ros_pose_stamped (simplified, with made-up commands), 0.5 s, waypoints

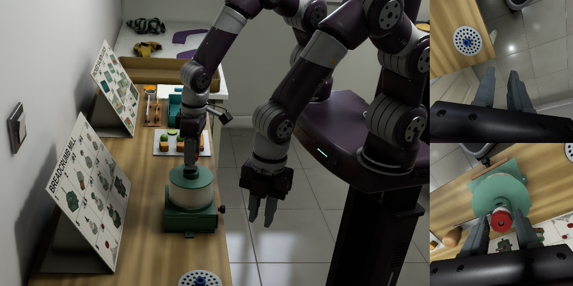R 443 -92 209, 0 0 -100, 50 86 0, 42. L 396 249 251, -1 0 -100, -71 70 0, 23. Base. Camera 788 969 869, -31 -82 -48, -94 32 7
right_pose: {position: {x: 0.4430, y: -0.0915, z: 0.2095}, orientation: {x: -0.260, y: -0.966, z: -0.002, w: 0.001}}
right_gripper: {position: 0.0416}
left_pose: {position: {x: 0.3957, y: 0.2487, z: 0.2510}, orientation: {x: 0.388, y: -0.922, z: -0.001, w: 0.003}}
left_gripper: {position: 0.0231}
base: {forward: 0.0000, left: 0.0000, turn_left: 0.000}

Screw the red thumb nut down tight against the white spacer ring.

right_pose: {position: {x: 0.4432, y: -0.0915, z: 0.2089}, orientation: {x: 0.291, y: -0.957, z: -0.001, w: 0.003}}
left_pose: {position: {x: 0.3957, y: 0.2486, z: 0.2511}, orientation: {x: 0.388, y: -0.922, z: -0.001, w: 0.003}}
base: {forward: 0.0000, left: 0.0001, turn_left: 0.000}
